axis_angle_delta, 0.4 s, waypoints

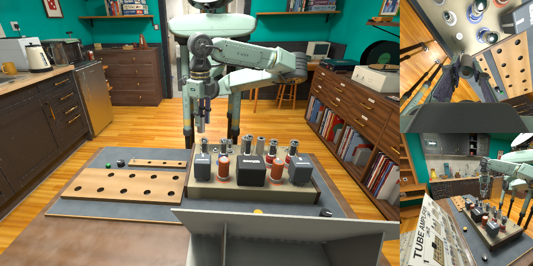R 525 -42 196, 0 0 -100, 85 -53 0, 27. Base. Camera 1203 -14 514, -88 -4 -48, -4 100 -2

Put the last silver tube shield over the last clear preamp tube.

position: 1.2 10.2 0.8; rotation: 0.96 0.29 0.05 0.4; gripper: 0.0
base: 0.0 0.0 0.0
